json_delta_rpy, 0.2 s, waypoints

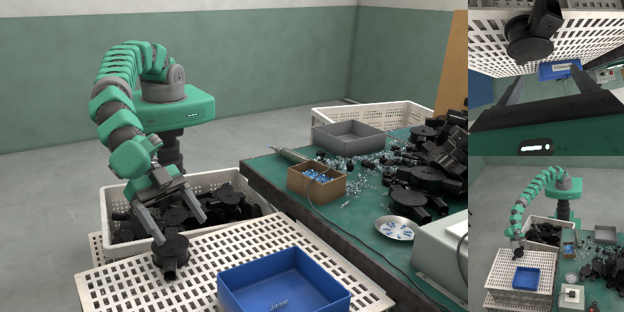R 886 -254 41, 74 25 -62, -32 95 0, 92. Camera 1513 -467 473, -81 43 -40, 46 89 0

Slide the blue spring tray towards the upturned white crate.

{"arm": {"position": {"x": 32.2, "y": 48.2, "z": 14.6}, "rotation": {"roll": 0.5, "pitch": -4.3, "yaw": -4.6}, "grip": 0.47}}
